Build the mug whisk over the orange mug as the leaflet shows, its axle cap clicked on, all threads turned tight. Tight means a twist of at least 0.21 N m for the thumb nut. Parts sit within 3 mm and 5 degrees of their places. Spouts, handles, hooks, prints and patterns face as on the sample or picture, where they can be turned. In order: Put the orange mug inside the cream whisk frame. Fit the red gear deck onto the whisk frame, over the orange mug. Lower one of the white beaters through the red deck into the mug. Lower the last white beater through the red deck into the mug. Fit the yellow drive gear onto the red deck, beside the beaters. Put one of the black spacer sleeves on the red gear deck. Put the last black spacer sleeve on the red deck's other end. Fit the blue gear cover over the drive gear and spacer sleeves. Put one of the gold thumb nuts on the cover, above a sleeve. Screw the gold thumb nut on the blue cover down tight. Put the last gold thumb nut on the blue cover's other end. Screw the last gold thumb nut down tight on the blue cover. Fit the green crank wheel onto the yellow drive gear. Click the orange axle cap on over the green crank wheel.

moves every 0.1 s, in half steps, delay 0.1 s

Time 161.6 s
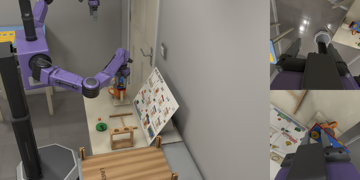C534 R483762649500600500410500543039e446717574 L427695764500600500536500407094e346659766

hold
hold
R500500500500514500500e498504499
R500500500500540500500
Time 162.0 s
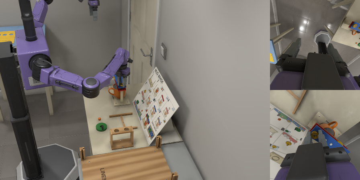C534 R483762649500600500410500544025e446717574 L427695764500600500536500407094e346659766

R500500500500572500500
R500500500500600500500e502482496
R500500500500618500500
R500500500500628500500e502478496
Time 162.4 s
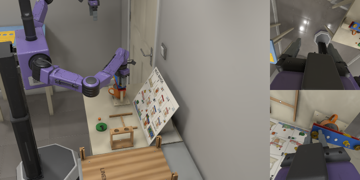C534 R483762649500600500436500577025e446715574 L427695764500600500536500407094e346659766

R500500500500632500500
R500500500500632500500e500482496
R500500500500632500500
R500500500500632500500
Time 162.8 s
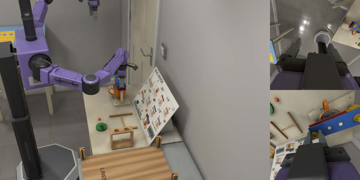C534 R483762649500600500507500600025e446711574 L427695764500600500536500407094e346659766

R500500500500634500500e501476498
R500500500500634500500
R500500500500632500500e501480498
R500500500500632500500
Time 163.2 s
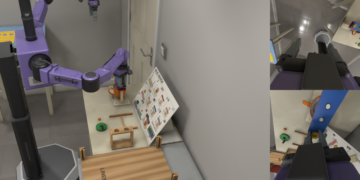C534 R483762649500600500575500566025e447707574 L427695764500600500536500407094e346659766

R500500500500632500500e500478500
R500500500500632500500
R500500500500632500500e499476502
R500500500500632500500 Le499496497
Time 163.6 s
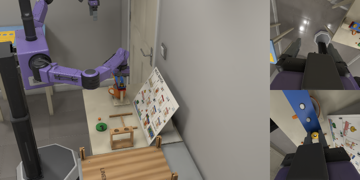C534 R483762649500600500600500495025e447703574 L427695764500600500536500407094e346659766

R500500500500632500500e499478502
R500500500500632500500
R500500500500634500500e498476504
R500500500500634500500
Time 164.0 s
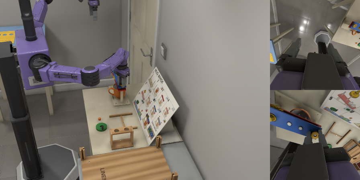C534 R483763649500600500568500427025e446699574 L427695764500600500536500407094e345659765

R500500500500632500500e499478506
R500500500500632500500
R500500500500632500500e498474505
R500500500500632500500
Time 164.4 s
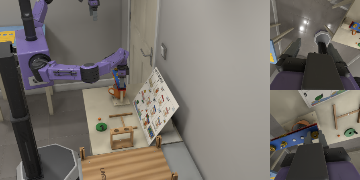C534 R483763649500600500497500400025e446694575 L427695764500600500536500407094e345659765

R500500500500632500500e497474507
R500500500500632500500
R500500500500624500500e497478507
R500500500500608500500
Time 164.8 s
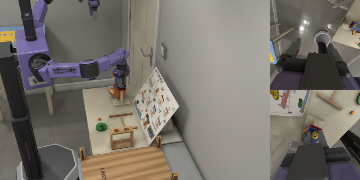C534 R483763649500600500428500430025e446689576 L427695764500600500536500407094e345659765

R500500500500578500500
R500500500500544500500
hold
hold
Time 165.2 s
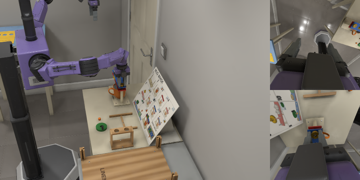C534 R483763649500600500406500467025e445686577 L427695764500600500536500407094e345659765

hold
R500500500500500500514
hold
hold
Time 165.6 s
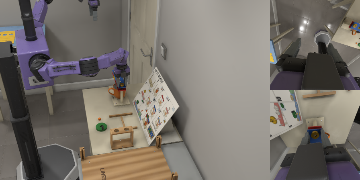C534 R483763649500600500405500467039e445686577 L427695764500600500536500407094e345659765

hold
R500500500500496500500
R500500500500476500500
R500500500500448500500e502516495
R500498500500416500500
R498500499500392500500e503526488
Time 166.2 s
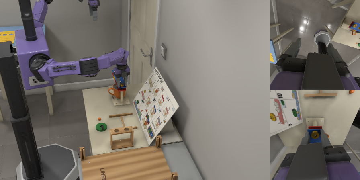C534 R483763649500600500410500456039e445686577 L427695764500600500536500407094e345659765

R498500499500380500500
R498500499500374500500e506534492
R500500500500372500500
R501500498499374502500
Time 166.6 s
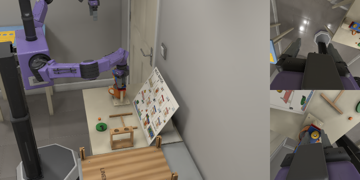C534 R483763649500600500455500410039e446690576 L427695764500600500536500407094e345659765

R501500498500390500500e503524497
R500500500500410500500
R500500500500442500500
hold
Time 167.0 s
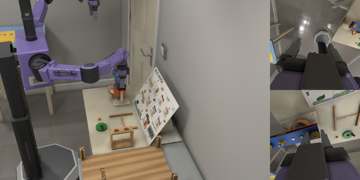C534 R483763649500600500520500402039e446695574 L427695764500600500536500407094e345659765

hold
R500500500500498500471
hold
R500500500
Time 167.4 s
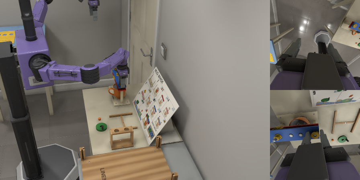C534 R483763649500600500533500406025e446696574 L427695764500600500536500407094e345659765

hold
R500500500500504500500
R500500500500520500500
R500500500500542500500e500498500
R500500500500566500500
